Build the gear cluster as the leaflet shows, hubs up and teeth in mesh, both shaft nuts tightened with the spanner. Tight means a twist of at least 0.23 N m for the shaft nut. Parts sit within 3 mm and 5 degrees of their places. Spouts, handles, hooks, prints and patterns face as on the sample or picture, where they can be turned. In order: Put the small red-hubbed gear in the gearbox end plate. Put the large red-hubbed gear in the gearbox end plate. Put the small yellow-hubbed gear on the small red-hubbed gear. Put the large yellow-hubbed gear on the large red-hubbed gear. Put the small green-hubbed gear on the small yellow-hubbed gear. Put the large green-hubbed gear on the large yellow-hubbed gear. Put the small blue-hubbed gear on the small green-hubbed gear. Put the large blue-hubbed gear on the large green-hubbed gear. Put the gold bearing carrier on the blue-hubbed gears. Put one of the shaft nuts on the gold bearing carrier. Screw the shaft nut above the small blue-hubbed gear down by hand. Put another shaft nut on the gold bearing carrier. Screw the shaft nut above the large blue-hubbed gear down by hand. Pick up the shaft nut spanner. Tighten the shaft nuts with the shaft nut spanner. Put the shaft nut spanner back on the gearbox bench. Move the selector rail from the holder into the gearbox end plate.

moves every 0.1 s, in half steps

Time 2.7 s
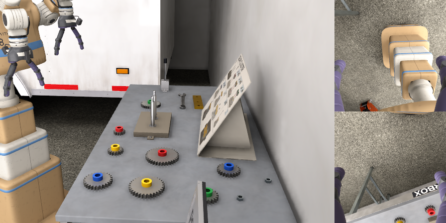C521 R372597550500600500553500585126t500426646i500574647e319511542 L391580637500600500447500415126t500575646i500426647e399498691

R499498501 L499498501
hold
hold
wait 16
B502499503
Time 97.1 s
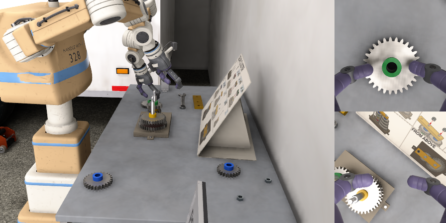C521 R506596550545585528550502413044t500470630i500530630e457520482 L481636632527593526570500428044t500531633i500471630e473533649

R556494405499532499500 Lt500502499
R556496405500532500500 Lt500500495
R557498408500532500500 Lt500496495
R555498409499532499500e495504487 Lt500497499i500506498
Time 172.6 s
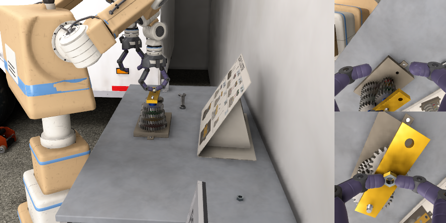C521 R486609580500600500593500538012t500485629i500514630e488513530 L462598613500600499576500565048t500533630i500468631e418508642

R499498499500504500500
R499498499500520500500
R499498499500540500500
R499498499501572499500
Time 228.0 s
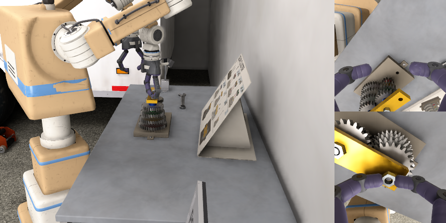C521 R485610561500600500531500405012t500484630i500512629e500518514 L462598613500600499576501565048t500533630i500468631e418508642

R503498500500616500500
R503498500500616500500e500504503
R501498499500616500500e494492503
R503498497500616500500
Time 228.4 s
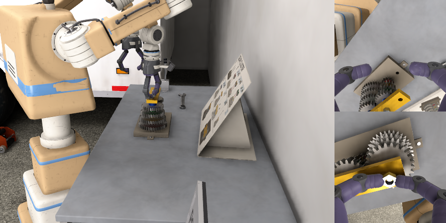C521 R485610562501600500451500413012t500484629i500513629e500519515 L462598614500600499576501565048t500533630i500468631e418508642

R503498497500616500500
R503498497500616500500e499500501
R501498496500614500500
R501498496500616500500e500504503
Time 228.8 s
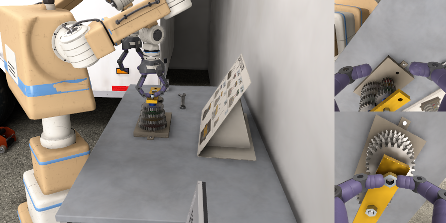C521 R485610562501600500403501477012t500485629i500513630e501519515 L462598614500600499576501565048t500533630i500468630e418508642

R501498496500616500500
R500498494500616500500e497494500
R500498494500616500500
R498498496500616500500
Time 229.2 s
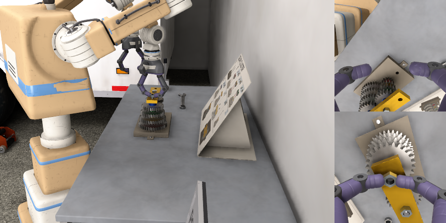C521 R485610562501600500417501556012t500485629i500514630e500519515 L462598614500600499576501565048t500533630i500468631e418508642

R498498496500616500500e501504501
R497498494500614500500e497492500
R496498496500618500500
R496498496500616500500
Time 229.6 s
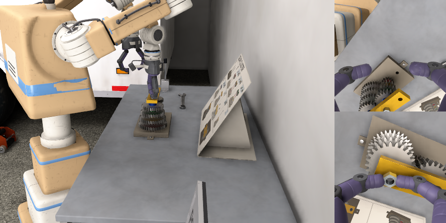C521 R485610562500600499486501599012t500485629i500513630e501519515 L462598614500600499576500565048t500533630i500468631e418508642

R496498496501606501500
R494498497500568500500e503506500
R494498497500528500500
hold
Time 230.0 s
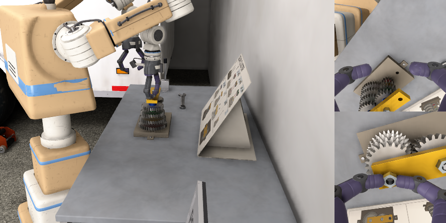C521 R485610562500600500536500593012t500485629i500514630e502521515 L462598613500600499576501565048t500533630i500468631e418508642

hold
Rt500504498i500493497
R496498499500496500500t500501499i500497499
R496498499500486500500t500499500i500501500
R496496499500470500500t500497500i500503500
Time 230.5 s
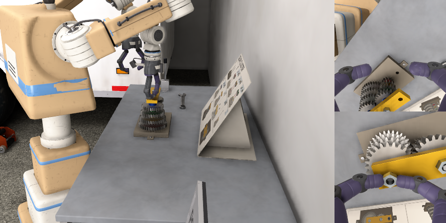C521 R485610562500600500532500595014t500484629i500515630e502521515 L462598613500600499576500565048t500533630i500468631e418508642

R496496499500434500500t500496500i500503500
R496496499499400499500i500502500
R499498499499382499500e490484505
R499496499500378500500
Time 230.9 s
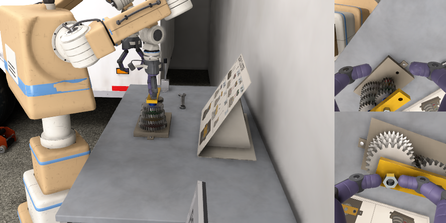C521 R485610562500600499469501595020t500480629i500518630e500519515 L462598613500600499576501565048t500533630i500468631e418508642

R499496499500378500500i500501500
R497496500500378500500e490484505
R497498500500378500500i500501500
R499496499500378500500t500500501
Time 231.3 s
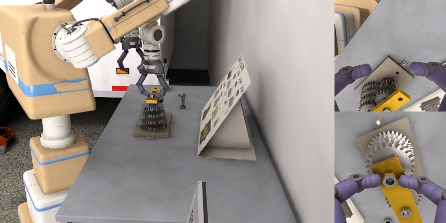C521 R485610562500600500407500537022t500480629i500518630e499515515 L462598613500600499576501565048t500533630i500468631e418508642

R499496499500378500500
R499496499500378500500e487482505
R499496499499378499500i500501500
R497496500499378499500
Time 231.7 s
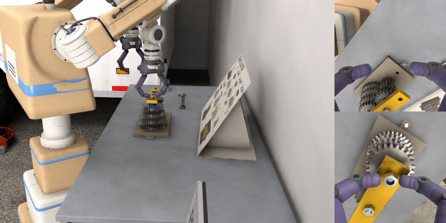C521 R485610562501600499413500450022t500480630i500519630e496512516 L462598613500600499576501565048t500533630i500468631e418508642

R496496499500380500500
R499496499500380500500e489486500
R499496499500376500500
R497496497500378500500
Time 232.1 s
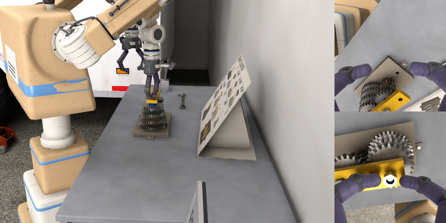C521 R485609562501600500482500402023t500480630i500520630e494509516 L462598613500600499576501565048t500533630i500468630e418508642

R497496500500376500500e489486503
R499498499500376500500
R499496499500378500500
R499496499500376500500e486486506
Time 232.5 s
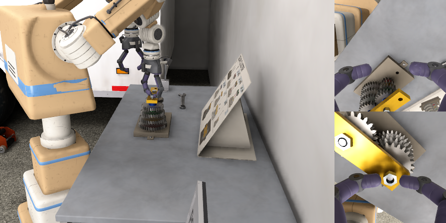C521 R485609562501600500565500424023t500480630i500520630e492506517 L462598613500600499576501565048t500533630i500468631e418508642

R497496500500376500500
R497496500500378500500e497498503
R499498499500380500500
R499498499500386500500
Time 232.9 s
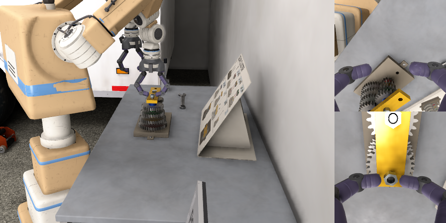C521 R485609562500600500600500503023t500480630i500520630e490504517 L462598613500600499576501565048t500533630i500468631e418508642

R499496499500426500500
R499496499500470500500
hold
hold
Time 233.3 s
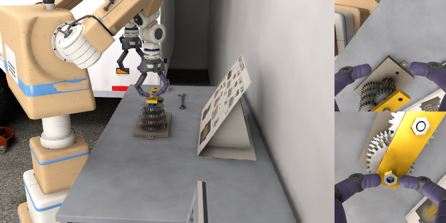C521 R485609562500600500593500536023t500480630i500520630e489503517 L462598613500600499576501565048t500533630i500468631e418508642

Rt500505500i500495500
R497498500500502500500
Rt500504500
R499498499500504500500t500503500i500495500
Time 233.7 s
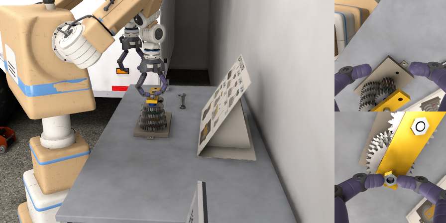C521 R485609562500600500594500534014t500485630i500516630e489503517 L462598613500600499576501565048t500533630i500468631e418508642

R499498499500514500500t500499499i500498499
R499498499500530500500t500502498i500495497
R496498499500566500500t500504497i500492495
R496498499500600500500t500505497
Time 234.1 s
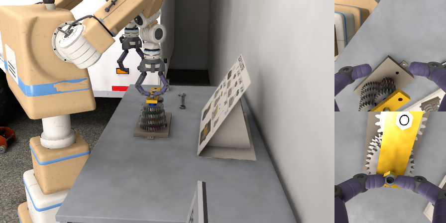C521 R485609562500600500600500500012t500485629i500514630e490504517 L462598614500600499576501565048t500533630i500468631e418508642

R497498497500616500500t500505498i500491496
R497498497500622500500i500490496
R497498497501624499500e510514498
R496498499501622499500t500505498
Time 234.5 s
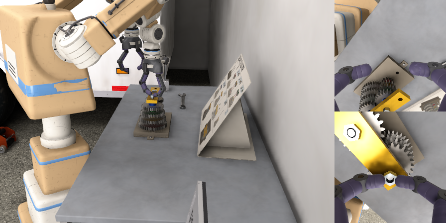C521 R485609562501600501565500424012t500485629i500514630e493507516 L462598613500600499576501565048t500533630i500468631e418508642

R496498499500622500500
R497498500500624500500
R497500500500624500500e510516504
R497500500500622500500
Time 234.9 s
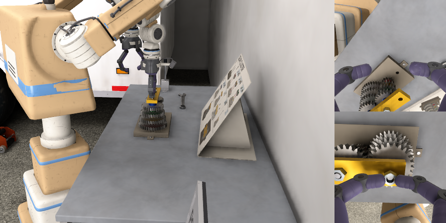C521 R485609562501600500482500402011t500486629i500514630e495510515 L462598613500600499576500565048t500533630i500468630e418508642

R497500500500620500500
R497500500500624500500
R499500499500620500500e507516504
R499500499500624500500
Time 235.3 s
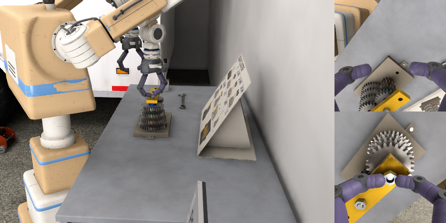C521 R485609562501600500413500451011t500486629i500514630e498514515 L462598613500600499576501565048t500533630i500468631e418508642

R499500499500624500500
R499500499500622500500
R499500499500622500500e506514503
R499500499500620500500
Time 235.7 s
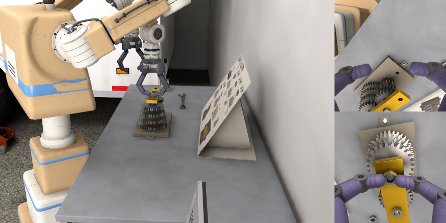C521 R485609562500600500407500536011t500486629i500514630e499517515 L462598613500600499576501565048t500533630i500468631e418508642

R497500497500620500500
R497500497500622500500
R499500499500622500500e500502503
R497500497500622500500e496494502
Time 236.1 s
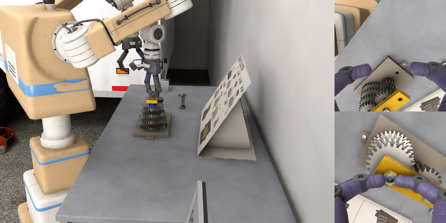C521 R485609562500600499469501595011t500486629i500514630e501519515 L462598613500600499576500565048t500533630i500468631e418508642

R497500497500622500500
R497500497500614500500
R497500497500572500500
R497498497500528500500
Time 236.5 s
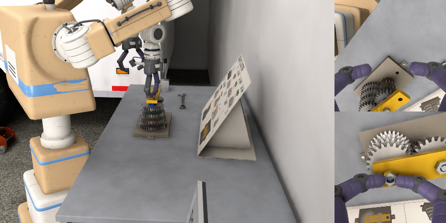C521 R485609562500600500533501594011t500486629i500514630e501520515 L462598614500600499576501565048t500533630i500468631e418508642

Ri500490494
hold
Rt500504499i500492496
Rt500501500i500497499
R497500497501494499500t500499500i500501500
R499500499501484499500t500496500i500503500
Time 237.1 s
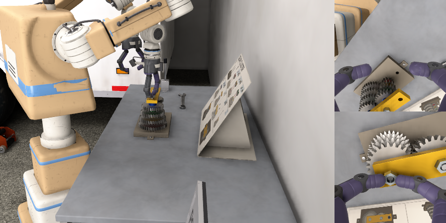C521 R485609562500600500533500594012t500486629i500515631e501520514 L462598613500600499576500565048t500533630i500468631e418508642

R499500499500470500500t500495501i500504500
R497498500500436500500t500496500e493488504
R497496500500400500500i500502500
R497496500500384500500i500502500
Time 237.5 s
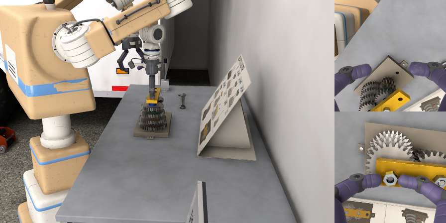C521 R485609562500600500489500599021t500481630i500518631e500518515 L462598613500600499576501565048t500533630i500468631e418508642

R499498499500380500500i500501500
R499498499500378500500e490486505
R499498499499380499500
R496496499500378500500
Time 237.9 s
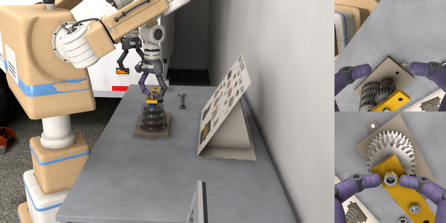C521 R485609562500600499417501555022t500480629i500519631e499515515 L462598613500600499576501565048t500533630i500468630e418508642

R496498499500380500500e489484503
R499498499500380500500
R499498499500378500500
R499496499500380500500
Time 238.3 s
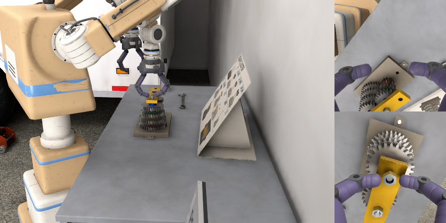C521 R485609562500600500404500472022t500480629i500519631e497512515 L462598613500600499576501565048t500533630i500468631e418508642

R497496500500380500500e487484505
R497498500499378499500t500500501
R497498500500380500500
R499498499500380500500
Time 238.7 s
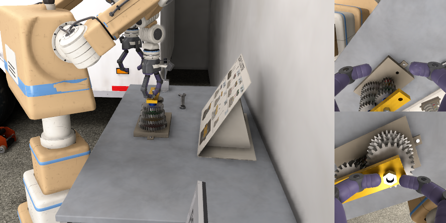C521 R485609562501600499461500408022t500480630i500519631e494509516 L462598613500600499576501565048t500533630i500468631e418508642

R499496499500380500500e487484502
R499496499500378500500
R499498499500380500500
R499498499500378500500
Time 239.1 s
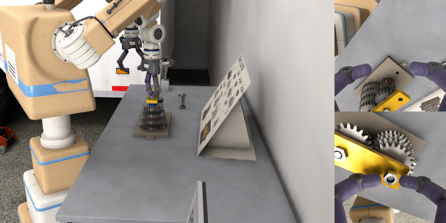C521 R485609562501600500544499410022t500480630i500519631e492506517 L462598613500600499576501565048t500533630i500468631e418508642

R499498499500378500500e486486506
R497496500500380500500
R496498499500378500500e501500501
R499498499500378500500
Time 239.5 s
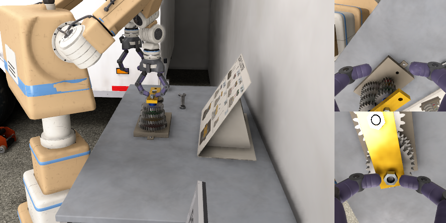C521 R484609562501600500598499479022t500480630i500519631e490504517 L462598614500600499576500565048t500533630i500468631e418508642

R500498497500390500500
R499496499500426500500
hold
R497498500
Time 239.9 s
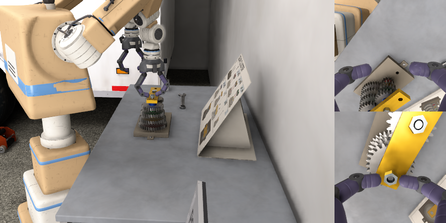C521 R485609562500600500595500531022t500480630i500519631e489503517 L462598613500600499576501565048t500533630i500468631e418508642

R499498499500500500500
R499498499
hold
Rt500505500i500495500
hold
Rt500504500i500495500
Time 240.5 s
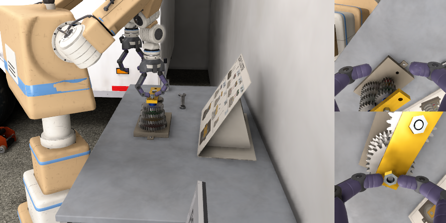C521 R485609562500600500595500531015t500484630i500516631e489503517 L462598613500600499576501565048t500533630i500468631e418508642

R499498499500502500500t500503500i500498500
R497498500500506500500t500500499i500497499
R497498500500514500500t500502497i500493496
R499498499500528500500t500504496i500490494
